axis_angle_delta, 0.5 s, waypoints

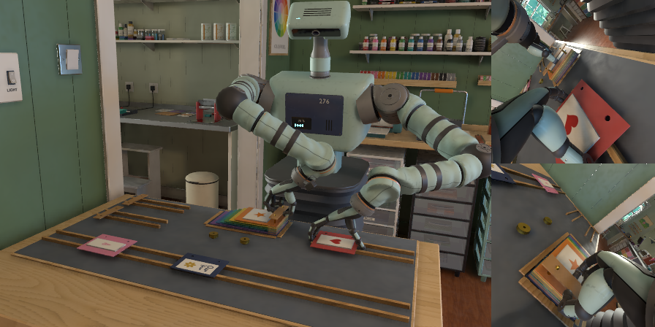R 379 -16 829, 0 -6 -100, 0 -100 6, 11, tips 14 22 91, 15 54 91, 5 38 54. L 424 158 794, 9 -3 -100, -1 100 -3, 81, tips 13 25 94, 18 -104 95, 3 -105 96. Base. Camera 1478 342 1267, -89 -37 -24, -39 92 2

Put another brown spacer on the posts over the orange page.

right position: 0.1 0.0 -0.3; rotation: 0.36 -0.93 0.10 0.1; gripper: 0.7; thumb: 0.0 0.2 -0.1; index: 0.1 -0.3 -0.2; middle: 0.0 0.0 0.0
left position: 0.0 0.0 0.0; rotation: -0.10 -0.95 -0.30 0.2; thumb: 0.0 0.0 0.0; index: 0.0 -0.1 0.0; middle: 0.0 0.0 0.1
